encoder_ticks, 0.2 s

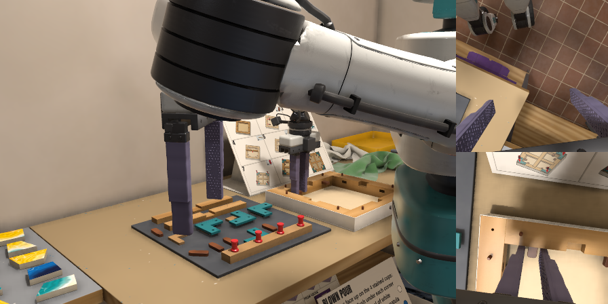R joints 77 91 -93 87 -89 74 30, 353 -594 37, 0 0 -100, -57 -82 0, 24. L joints 108 40 -89 109 107 -97 71, 405 151 241, 0 0 -100, 0 100 0, 128. Torso joints 355. Base. Camera 206 727 458, 26 -94 -23, -97 -26 -2
2927,3081,992,3033,1036,2892,2393,24,3277,2502,1033,3293,3268,945,2851,128,355,0,0,2048

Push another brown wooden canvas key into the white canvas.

2937,3092,1009,3051,1031,2919,2402,24,3277,2503,1033,3293,3268,945,2851,128,355,0,0,2048
